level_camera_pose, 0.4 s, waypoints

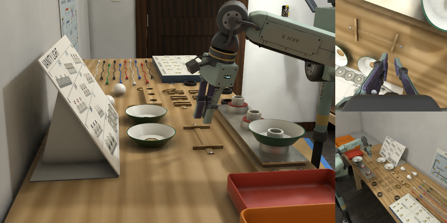R 98 302 902, -19 97 13, 40 20 -89, 17. Base. Camera 1253, 0 31 95, 100 -1 0
R524575476481597513540520411017 B500500500

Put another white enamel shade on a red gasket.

R503583472467582547547557433017
